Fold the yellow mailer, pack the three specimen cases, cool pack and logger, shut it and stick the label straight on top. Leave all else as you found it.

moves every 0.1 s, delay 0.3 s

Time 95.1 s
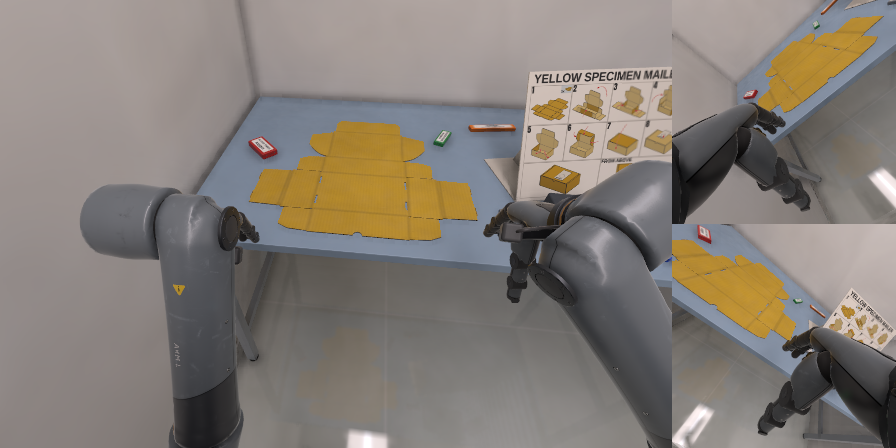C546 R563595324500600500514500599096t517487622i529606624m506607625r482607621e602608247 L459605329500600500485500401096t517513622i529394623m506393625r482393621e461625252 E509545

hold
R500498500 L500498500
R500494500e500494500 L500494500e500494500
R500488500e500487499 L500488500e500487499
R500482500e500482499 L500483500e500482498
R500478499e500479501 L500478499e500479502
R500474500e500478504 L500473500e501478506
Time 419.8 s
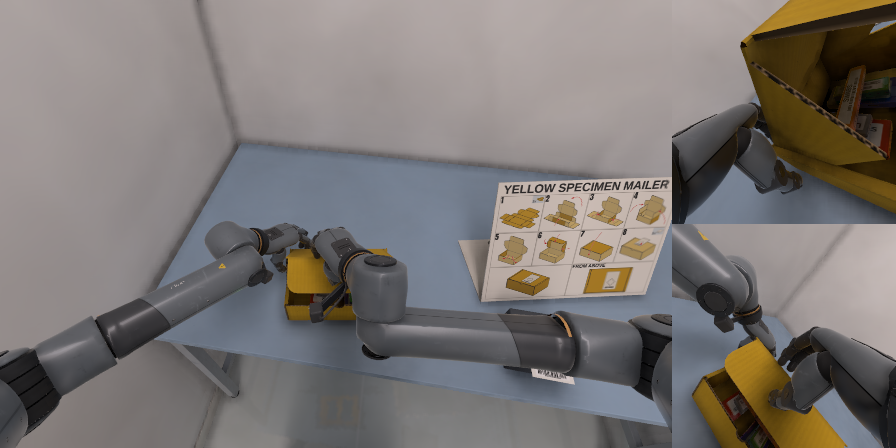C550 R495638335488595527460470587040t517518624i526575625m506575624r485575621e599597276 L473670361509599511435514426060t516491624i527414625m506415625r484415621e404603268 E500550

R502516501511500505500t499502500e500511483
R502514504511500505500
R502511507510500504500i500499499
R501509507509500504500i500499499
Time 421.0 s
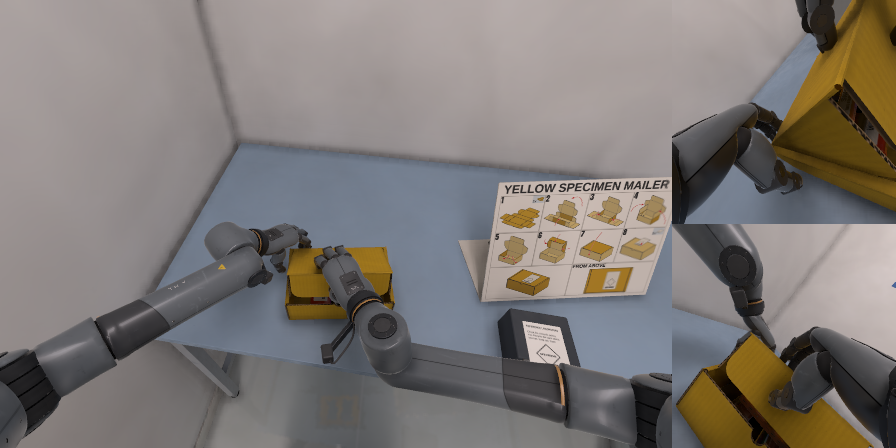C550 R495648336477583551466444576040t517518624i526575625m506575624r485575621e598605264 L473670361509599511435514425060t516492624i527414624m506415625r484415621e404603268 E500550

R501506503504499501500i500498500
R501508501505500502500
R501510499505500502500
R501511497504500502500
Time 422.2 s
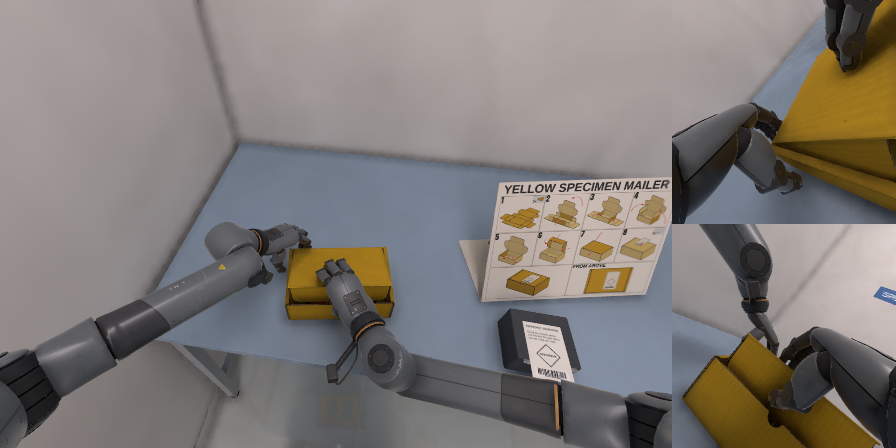C550 R496655334471574560469433567040t517518623i526575625m506575624r485575621e597608260 L473670361509599511435514425060t516492624i527415624m506415625r484415621e404603268 E500550

R501502500498500498500t500493500i501508500m500509500r499509500
R501503498495501497500t500487500i501513500m500512500r499512500
R501503498494501497500t499487500i501513500
R501502497494500497500t499488500i501506500
R502504497494500497500t499488500i500500499 Li500502501
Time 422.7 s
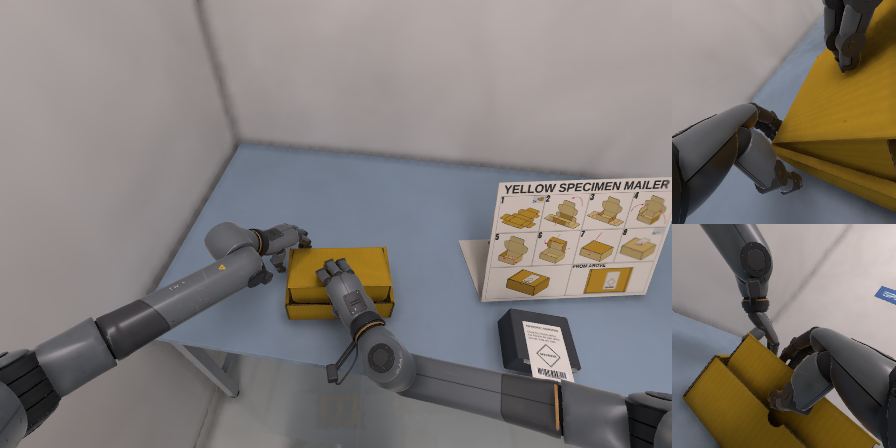C551 R496656333473576559468435569050t518514623i527580625m506581625r484581621e597608259 L473670361509599511435514425060t516492624i527415624m506415625r484415621e404603267 E500550

R503506496494500497500i500498500
R502507495495500498500t500501500i500498500
R502511493497500498500t500505500i500496501 Li500501500
R501514494m500499500
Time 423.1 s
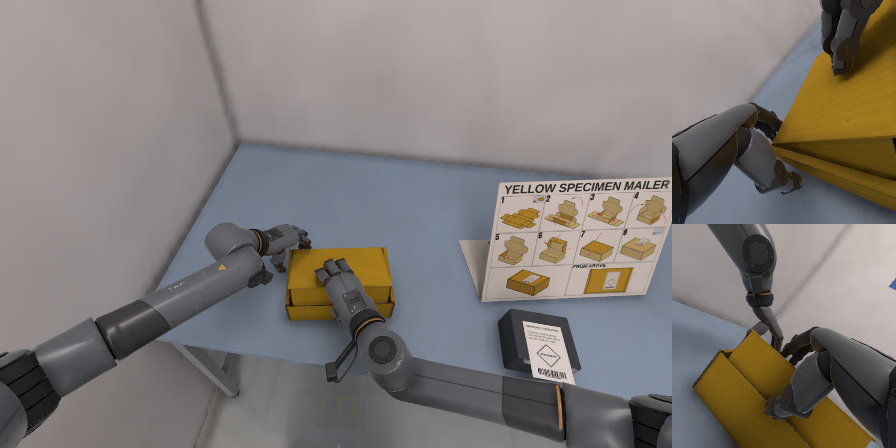C551 R497657332477583551465444575072t517501623i528590624m506588624r484587621e598608259 L473670361509599511435514425059t516492624i527416625m506415625r484415621e404603267 E500550

R501516495i499494500 Li500499500
R501516496m500498500
R501514497i499494500 Li500498500
R500511498
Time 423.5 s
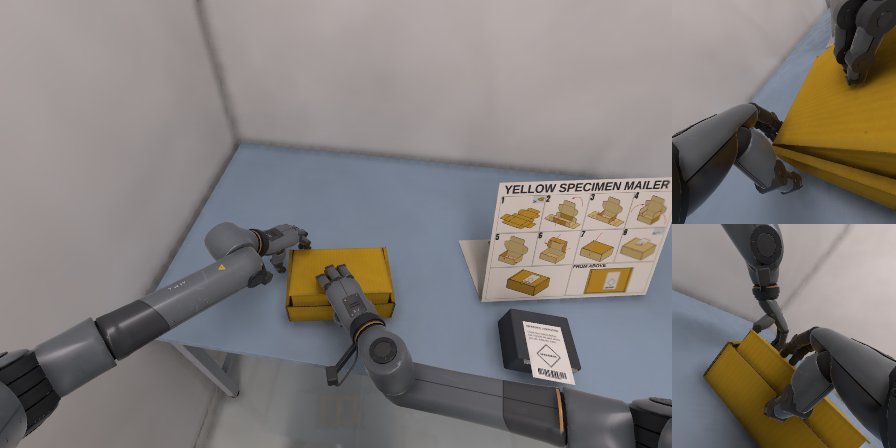C550 R497662330478584549464447577067t517505623i528590625m506588625r484587621e597609257 L473671361509599511435514426059t516492624i527417625m506415625r484415621e404603267 E500550

R500508498
R500505499m500497500
hold
R500502500499500500500
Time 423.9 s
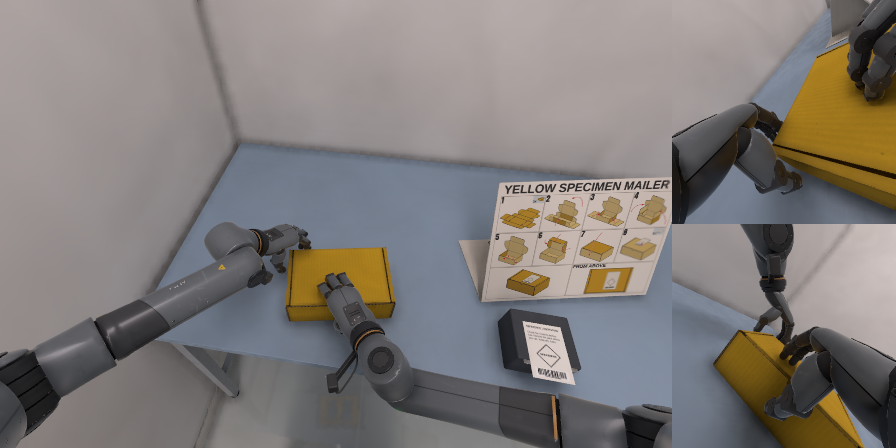C551 R497667329478584549465447577065t517506623i527586625m506588625r484587621e596610256 L473670361509599511435514426060t516492624i527415625m506415625r484415621e404603267 E500550

Ri500499500
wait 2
R500496500t500506500m500499500r500495500e502497503 L501479503500499500500
R501488498t500512500i500499500m500499500r501489500e506494502 L502459505500497500500
R505474489t500512500m500501500r501488500e515490496 L506451503500496500500
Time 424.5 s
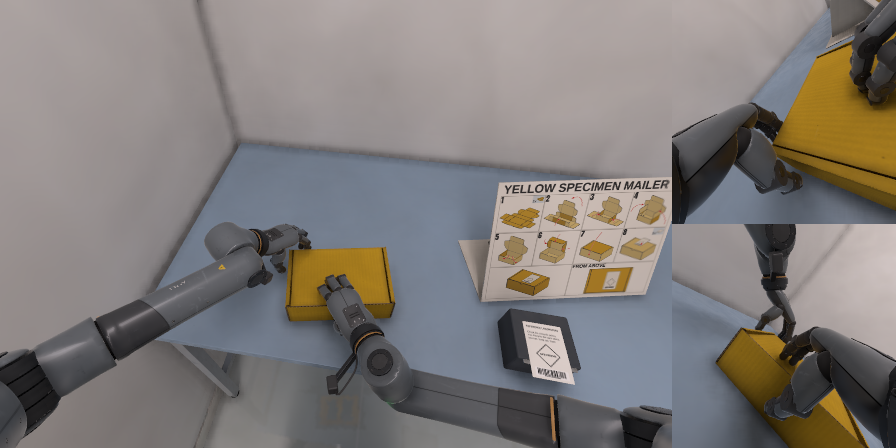C550 R497668329478584549465446577065t517506623i527586625m506588624r484587621e596611256 L473670361509599511435514426060t516492624i527415625m506415625r484415621e404603268 E500550

R512465478t500501500i500498500m500499500r500497500 L509455498500496500500
R525469472503503500500t501507500i499492500m500494500r500501500 L508471497500497500500
R537480471506506501500t500502500i500495500m500495500r500496500 L503489499
R542492473507508501500t500503500i500495500m500491500e527479472
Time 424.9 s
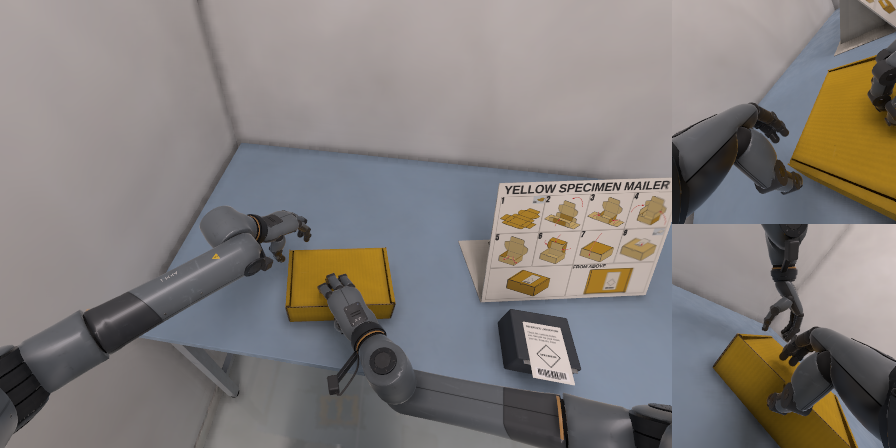C551 R499660325478585548464447577053t517517623i527585625m506588625r485577621e602607254 L475654362509599511438514423060t516492624i527415625m506415625r484415621e402600268 E500550

R545497474507508501500t500502500i500495500m500490500e524477475
R546499475508508501500m500495500e522476476
R546500475508508500500i500496500m500495500e519476478
R546500475508509501500t500509498i500495499m500498499e516476481
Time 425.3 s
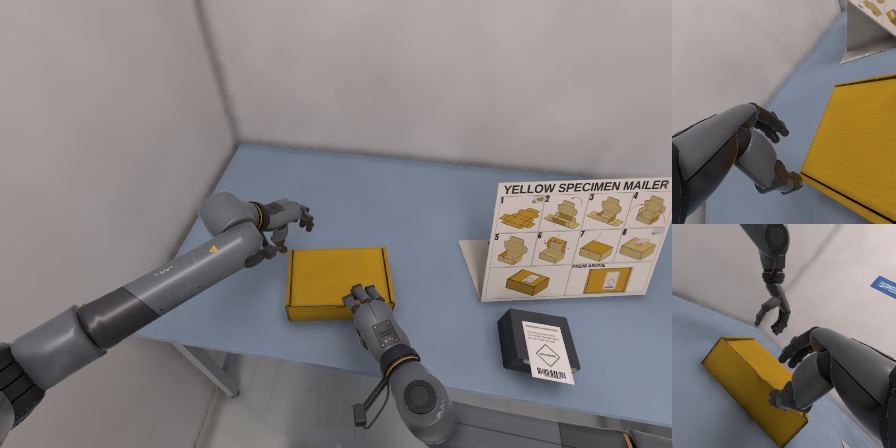C550 R515653313482581556472441576043t517519624i526578625m506579625r485573621e613598243 L476649362508599511440514422060t516492624i527415625m506415625r484415621e401600268 E500550

R547500475507509501500t499500500i500498500m500498500
R547501475507508501500t500498500
R546501475508508500500t500496501
R546500475508508500500
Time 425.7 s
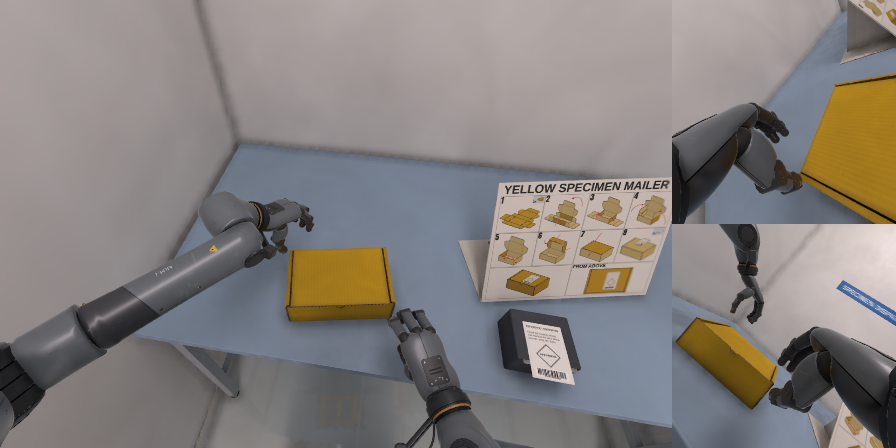C550 R536652303488574567482432572031t517525623i526572624m506573624r485573621e621587234 L476649362508599511440514422060t516492624i527415625m506415625r484415621e401600268 E500550

R547500474508509501500
R547500474508509501500
R546500475507508500500
R547500475507508500500
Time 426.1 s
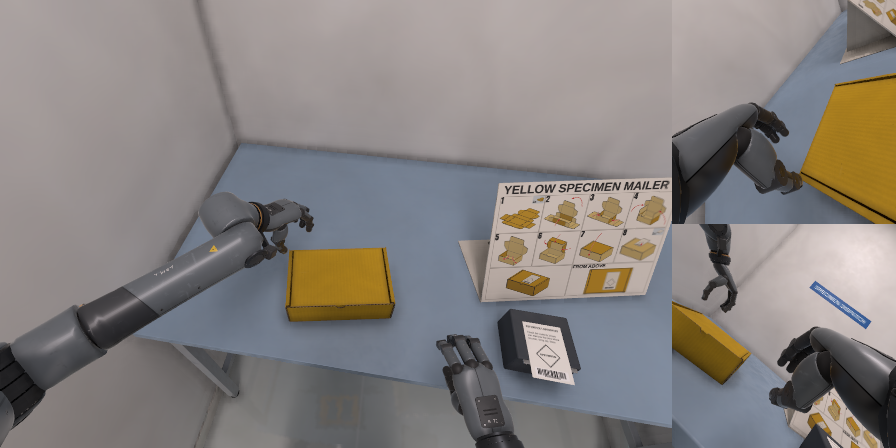C551 R559652291497565576493424565035t517521624i526572625m506573625r485573621e625578228 L476650362508599511440514422060t516492624i527415625m506415625r484415621e401600268 E500550

R546500476508509501500
R546500476508509501500
R547502476508509501500e500498494
R546509482507509500500
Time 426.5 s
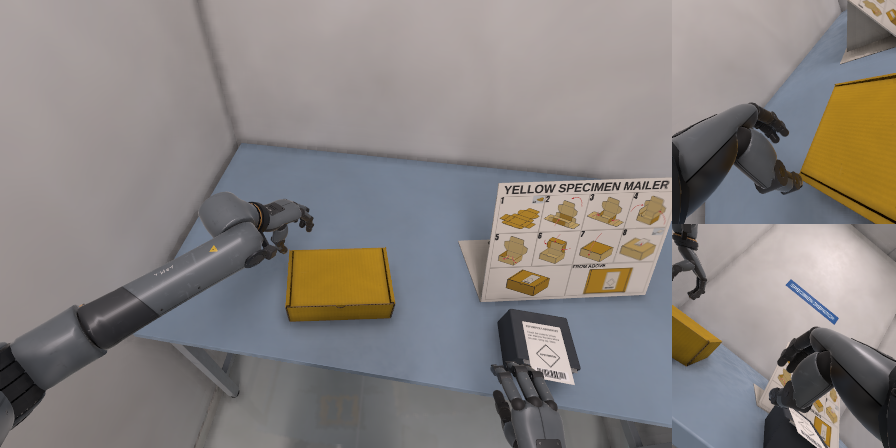C551 R576651282505558581500418558035t517521624i526572625m506573625r485573621e626573223 L476650362508599511440514422060t516492624i527415625m506415625r484415621e401600268 E500550

R540519491506508500500
R527531506504505500500
R514538517
R506527515
